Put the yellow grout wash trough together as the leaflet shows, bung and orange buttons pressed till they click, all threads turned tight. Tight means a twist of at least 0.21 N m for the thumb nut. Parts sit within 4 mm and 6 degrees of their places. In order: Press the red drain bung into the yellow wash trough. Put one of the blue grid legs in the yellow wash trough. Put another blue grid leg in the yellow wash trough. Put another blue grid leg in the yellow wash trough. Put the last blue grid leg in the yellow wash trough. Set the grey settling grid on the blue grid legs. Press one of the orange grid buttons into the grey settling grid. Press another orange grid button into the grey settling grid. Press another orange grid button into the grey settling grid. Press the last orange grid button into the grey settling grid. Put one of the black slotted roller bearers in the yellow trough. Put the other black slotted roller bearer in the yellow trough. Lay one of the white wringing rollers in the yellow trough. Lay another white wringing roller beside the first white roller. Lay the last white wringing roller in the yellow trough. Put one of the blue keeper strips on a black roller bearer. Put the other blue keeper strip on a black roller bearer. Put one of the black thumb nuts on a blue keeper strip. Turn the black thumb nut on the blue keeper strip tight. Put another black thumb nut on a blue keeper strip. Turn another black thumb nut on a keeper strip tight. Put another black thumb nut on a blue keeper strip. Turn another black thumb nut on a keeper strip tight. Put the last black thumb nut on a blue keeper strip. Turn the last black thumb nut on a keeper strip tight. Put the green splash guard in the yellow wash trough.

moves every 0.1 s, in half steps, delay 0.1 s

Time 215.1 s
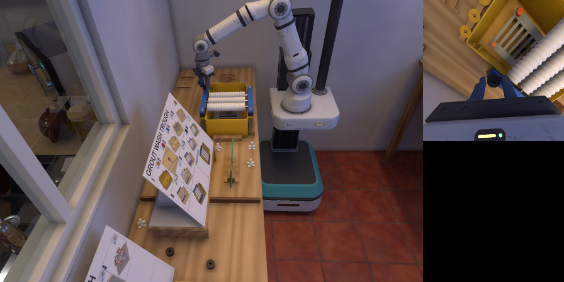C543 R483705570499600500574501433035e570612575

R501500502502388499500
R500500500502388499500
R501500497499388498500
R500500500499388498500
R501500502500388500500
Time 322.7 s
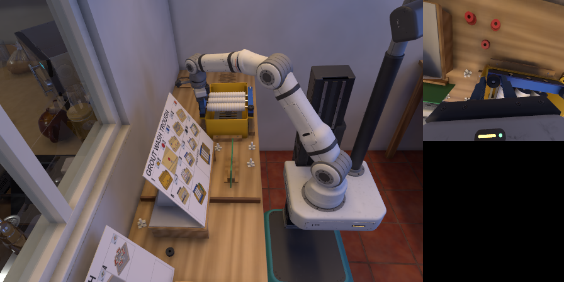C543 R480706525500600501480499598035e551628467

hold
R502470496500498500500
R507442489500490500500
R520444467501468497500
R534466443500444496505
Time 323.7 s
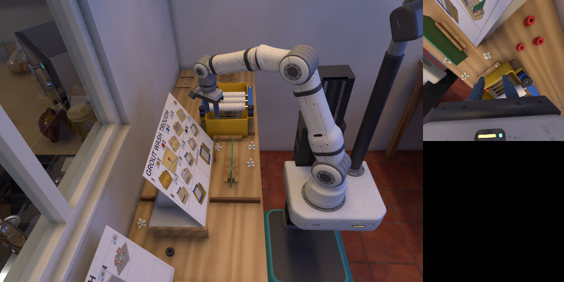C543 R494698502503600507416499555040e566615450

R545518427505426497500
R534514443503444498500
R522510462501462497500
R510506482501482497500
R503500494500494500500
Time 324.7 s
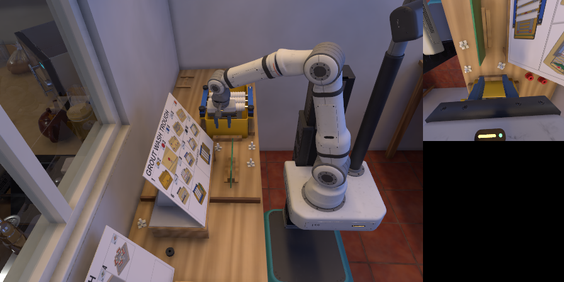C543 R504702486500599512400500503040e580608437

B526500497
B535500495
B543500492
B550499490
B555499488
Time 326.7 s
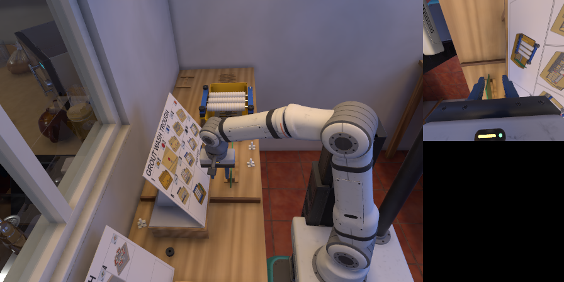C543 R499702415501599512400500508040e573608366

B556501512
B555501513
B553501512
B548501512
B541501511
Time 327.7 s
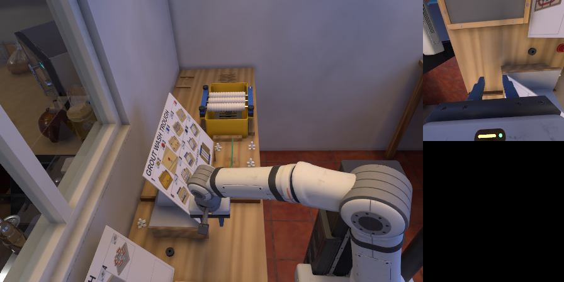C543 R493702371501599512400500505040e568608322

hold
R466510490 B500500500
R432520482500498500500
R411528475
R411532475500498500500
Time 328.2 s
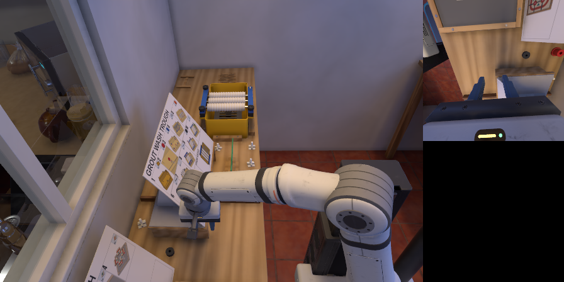C543 R484705368501599512400500504040e563610323

R417540486501498502500
R426546497
R439548506
R444552512
R448554514
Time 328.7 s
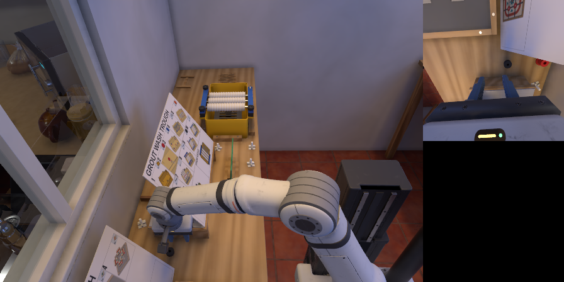C543 R463718367501599512400500503040e541620329

R450552513
R456544512
R466534509
R481518504
hold
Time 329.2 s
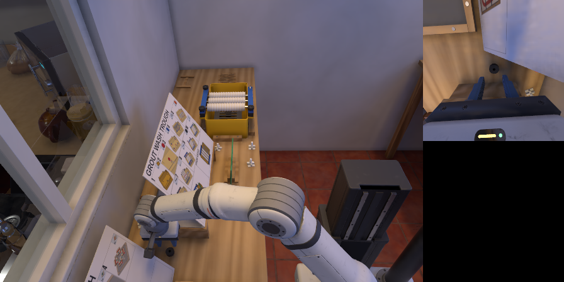C543 R453728370501599512400500504040e531627332

hold
hold
hold
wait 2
R500524500
R501548502
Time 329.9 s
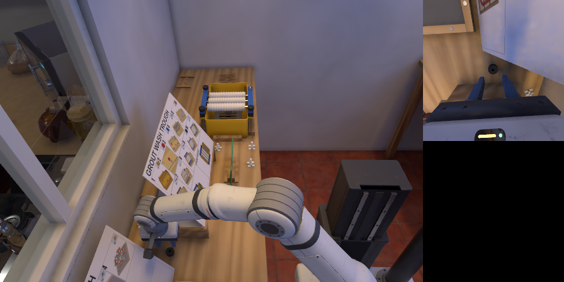C543 R453728370500599512400500503040e530627332

R499558503499500498500
R500552500
R500542500
R500530500
R500514500
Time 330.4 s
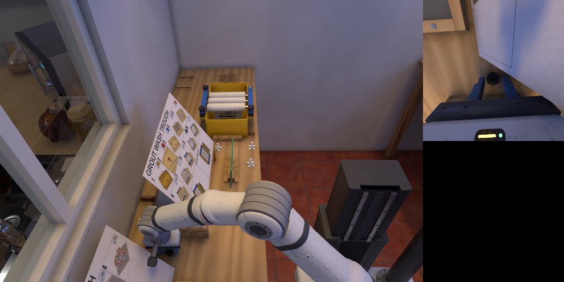C543 R453742370501599512400500503040e525632335

hold
hold
R500500500500500500460
hold
hold
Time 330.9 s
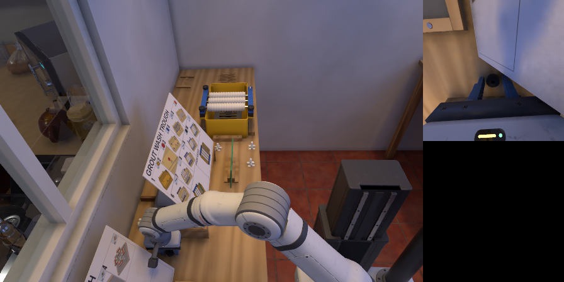C543 R453743370501599512400500503039e525633335

hold
hold
hold
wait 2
R500464500
R503428498
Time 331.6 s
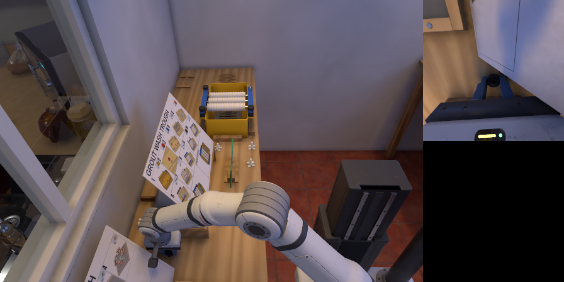C543 R453741370501599512400501503027e526632334

R519406493
R540404488
R564404483
R583406479
R593410481
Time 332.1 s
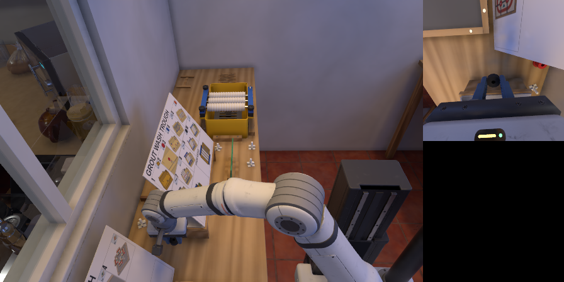C543 R463718367500599512400500503027e539621330

R595414484
R593420489499496498500
R586430492499486498500
R566450494499464498500
R547468493499442498500
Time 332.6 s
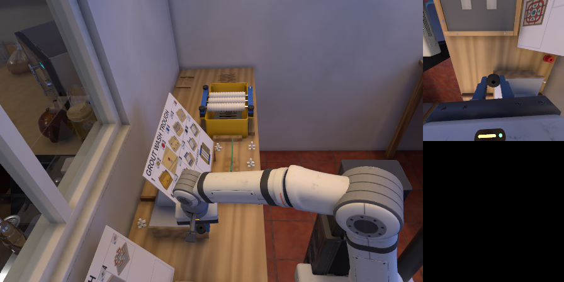C543 R487696364499599512400500495027e565609320

R536480495499424498500
R535480493499414498500
R534482491499414498500
R531484494500420500500
R523488496498438501500
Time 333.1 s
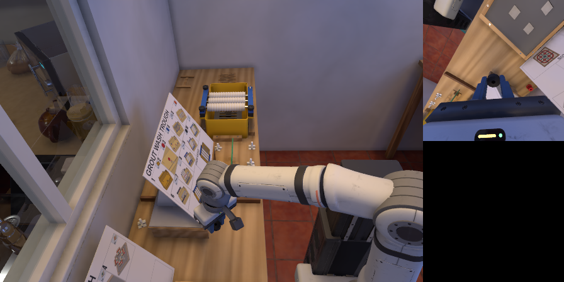C543 R497691362492599509428500430027e579606315

R517492497499458498500
R508496498499478498500
R502498499500492500500
hold
hold
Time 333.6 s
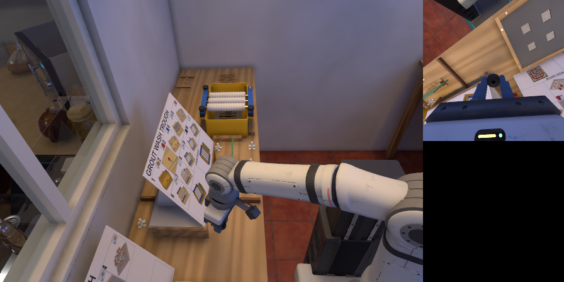C543 R499689362490599506450500413027e583606313

hold
B497500500
B492500500
B486500500
B480500500
B475500501
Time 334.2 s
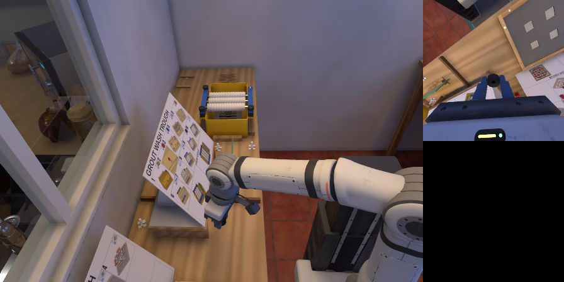C543 R500689366490599506450500413027e584606316

B470500501
B465500501
B460500502
B456500502
B453500503
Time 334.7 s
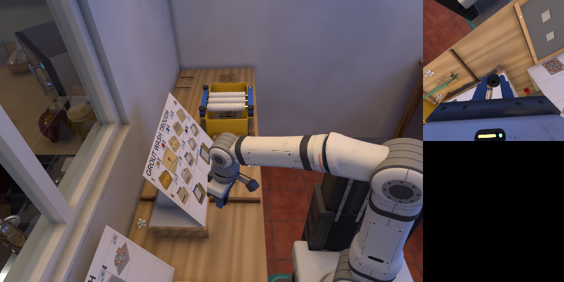C543 R502689387490599506450500413027e585606338

B451500503
B448499504
B446499504
B446499503
B446499503
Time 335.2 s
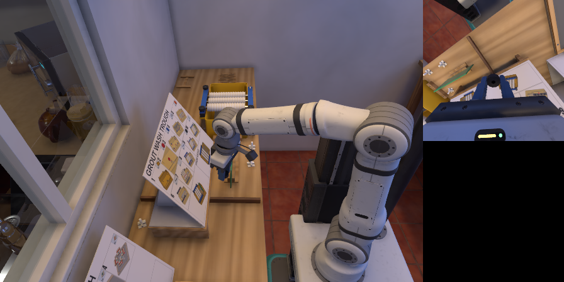C543 R503689412490599506450500413027e587606360

B446499503
B447499502
B450499501
B452499500
B455499499
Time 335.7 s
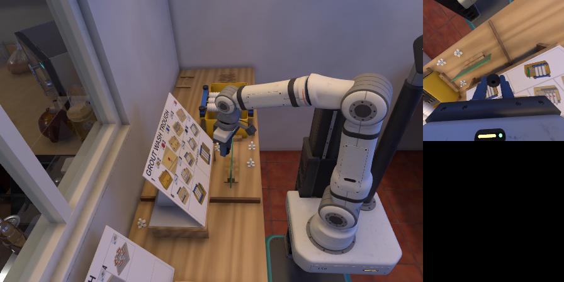C543 R506689441490599506451500413027e590606394

B459498499
B463498498
B467498496
B472498496
B478498496
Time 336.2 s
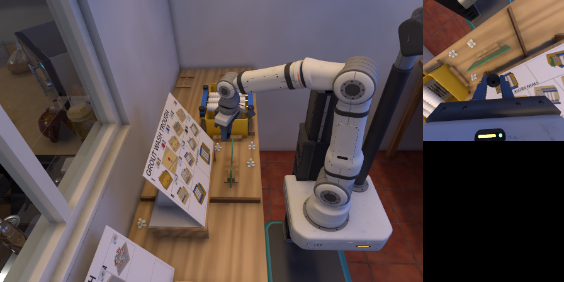C543 R507689459490599505452500412027e592606413

B484498496
B489498496
hold
B496498496
B493498496
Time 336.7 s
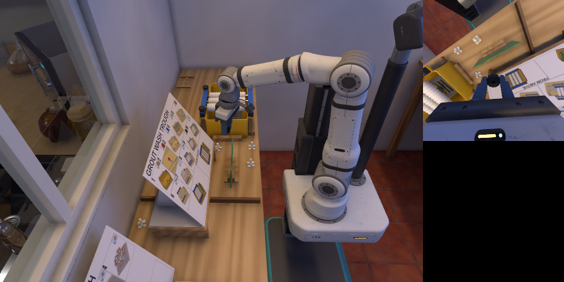C543 R507689464490599505452500412027e592606417

B487499496
B481499496
B476499496
B471499496
B465499496
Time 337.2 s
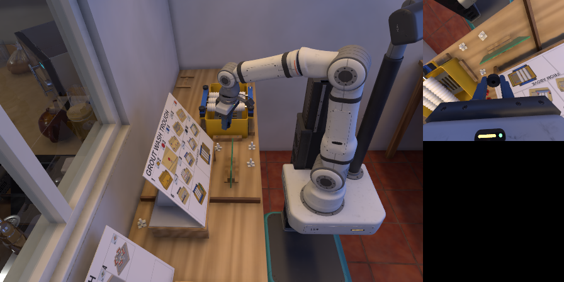C543 R508689474490599506452500412027e592606426

B460499495
B457499495
B454500494
B450500494
B448500494
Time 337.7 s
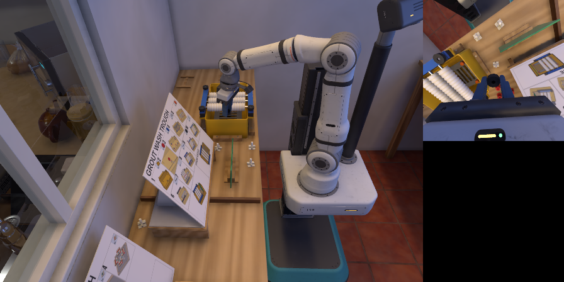C543 R509689496490599506452500412027e594606447

B447500494
B446500494
B446501494
B447501494
B448501493
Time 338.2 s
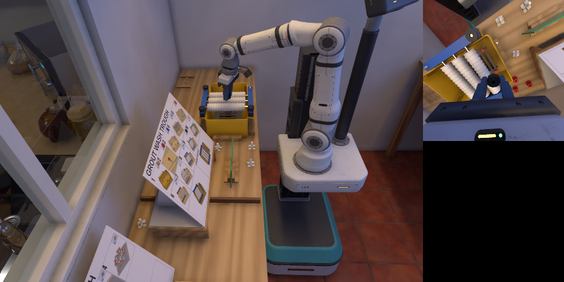C543 R511689528490599506452500412027e596606481

B450501493
B452502493
B455502493
B459502493
B464502494
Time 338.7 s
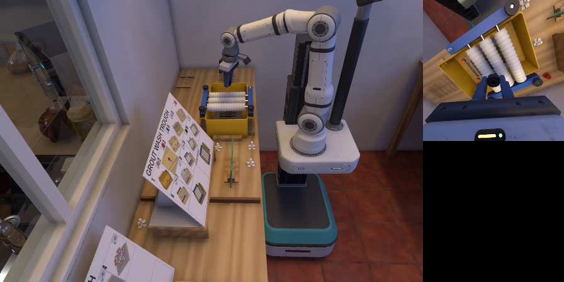C543 R512689551490599505452500412027e597606502

B469503495
B474503496
B480503499
B485503501
B491503501
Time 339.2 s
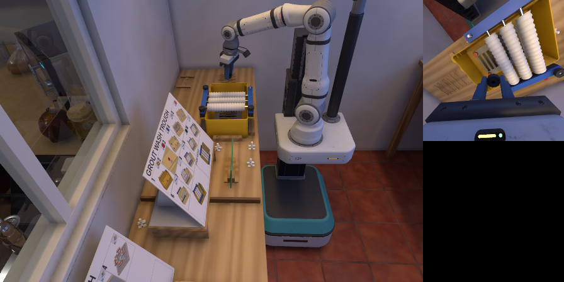C543 R513689567490599506451500413027e597606518

hold
hold
hold
hold
R511500498500476500500 B500500500
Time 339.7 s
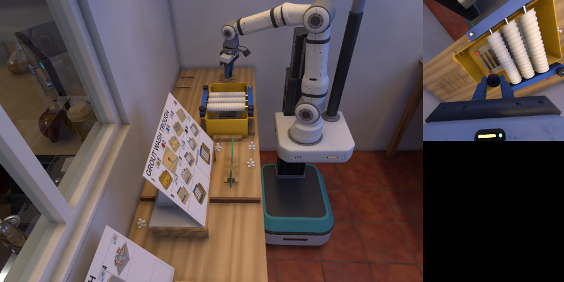C543 R513689568490599506451500413027e598606520

R522502494500448500500
R531502494498428501500
R535504493497418499500
R539504491499414498500
R541504490500412500500
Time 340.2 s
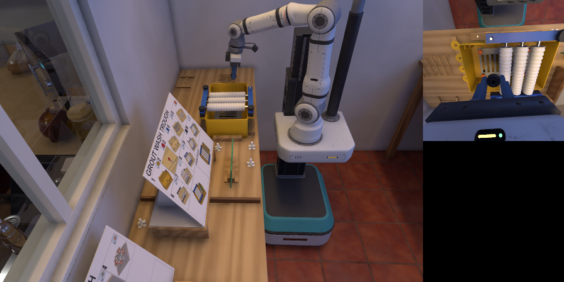C543 R521690566489599498513499401027e603606517

R539504491500410500500
R540504493498410501500
R540506493497410499500
R542506492499410498500
R538508494500414500500
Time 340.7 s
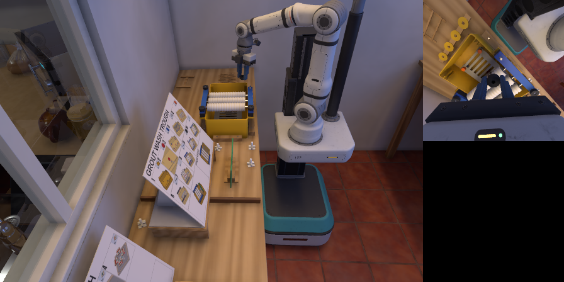C543 R531691564493599490577499437027e605606515

R535510493500420500500
R529514495500434500500
R521516497500452500500
R512524500500474500500
R504530500
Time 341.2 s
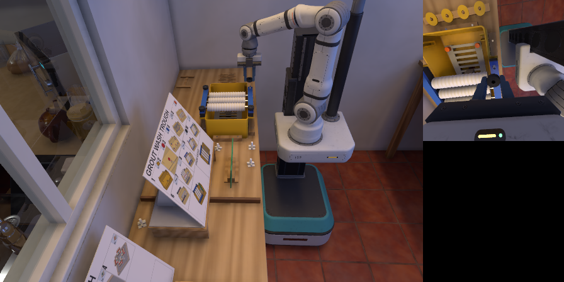C543 R539695563499599488600500492027e607606514

R500520500
hold
R500500500
hold
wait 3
R502508508499500503500
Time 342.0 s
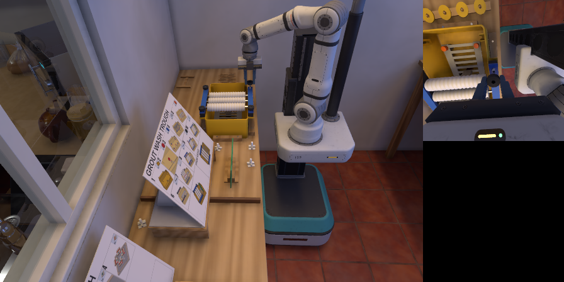C543 R539699563500599488600500493027e606606515

R505516516499502503500
R503516512499514503500
R500512504500528500500
R500508500502536499500
R500506500502538499500
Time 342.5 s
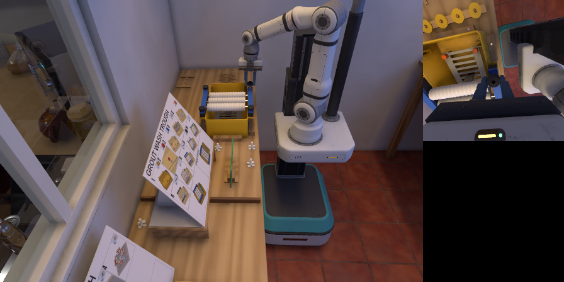C543 R540702566496599488597501475027e605606515

R499506498500538500500
R499506498500538500500
R500508500500536500500
R500510500500534500500
R500508500500522500500
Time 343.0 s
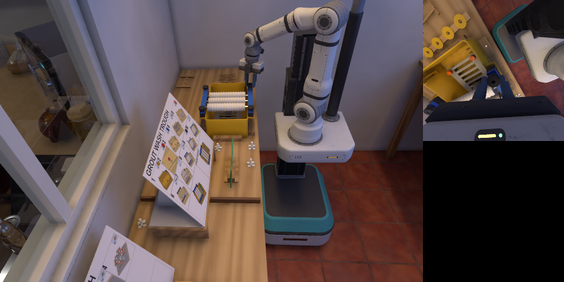C543 R540704566493599490585501447027e606606514

hold
hold
R498504501500500500510
hold
hold
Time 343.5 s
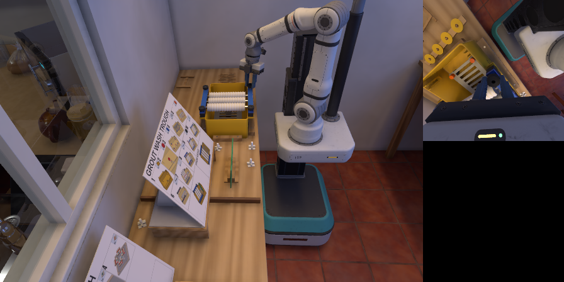C543 R540704566492599491580501441030e607606514

hold
R502498499500494500500
R502498499502476499500
R500498500503454498500
R500498500505440497500
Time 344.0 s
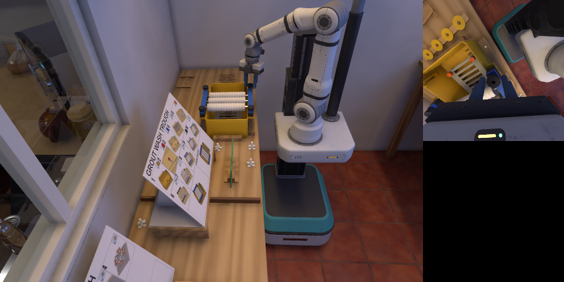C543 R540704566494599491590501456037e606606515

R501498502505436497500
R501498502506436499500
R500498500504436500500
R500500500504436500500
R500500500505436501500
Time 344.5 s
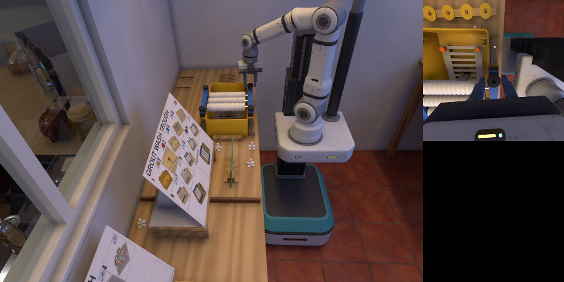C543 R540704566500600495599500515037e605606516

R500500500505436501500
R500500500505438501500
R500500500504450502500
R500500500502464503500
R500498500501480502500
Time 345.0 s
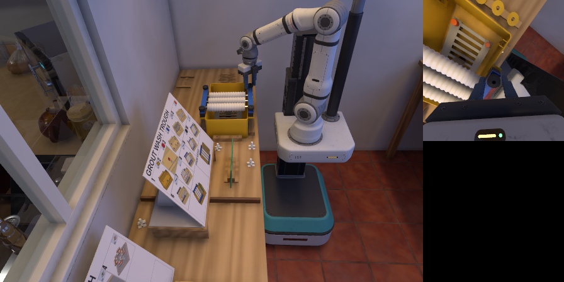C543 R540704566500600499581500558037e606606515

R500500500500494500463
R500500500
hold
hold
hold
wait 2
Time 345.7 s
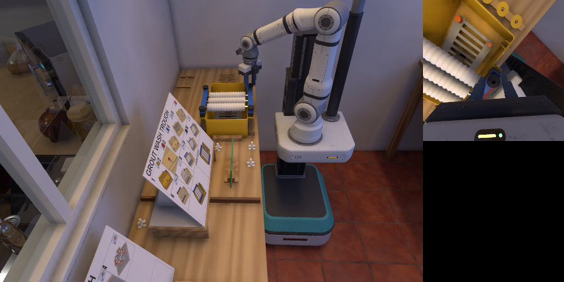C543 R540704566500600499578500563037e607606514

hold
hold
hold
R499500498502546499500
R499500498502592499500
R499500498502610499500
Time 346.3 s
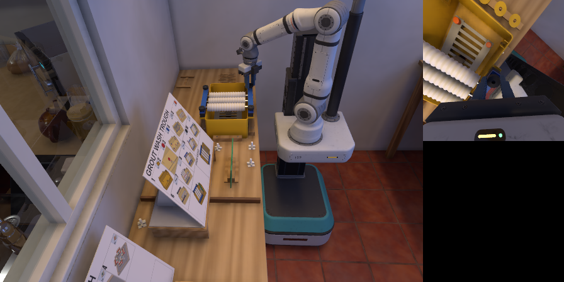C543 R540704566500600499585500552028e607606514

R499500498502612499500
R499500498502612499500
R499500498501612497500
R497500499501612497500
R497498499502612499500
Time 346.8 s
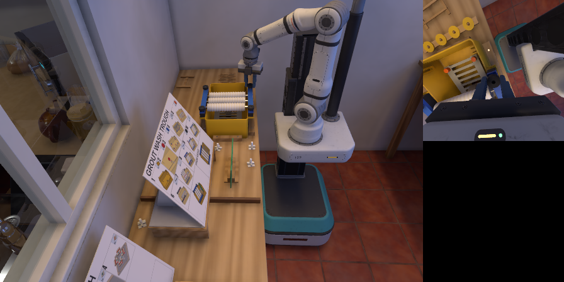C543 R540704566500600500589500454028e607606514

R497498499500612500500
R497498499500612500500
R497498499502612499500
R497498499502614499500
R497498499502614499500
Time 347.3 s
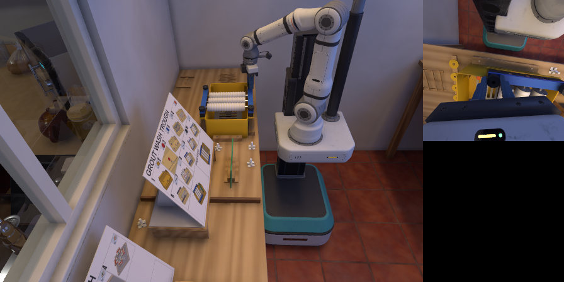C543 R540704566500600499496499400028e607606514

R497498499502612499500
R498498501502612499500
R498498501502612499500
R498498501502612499500
R498498501503612498500
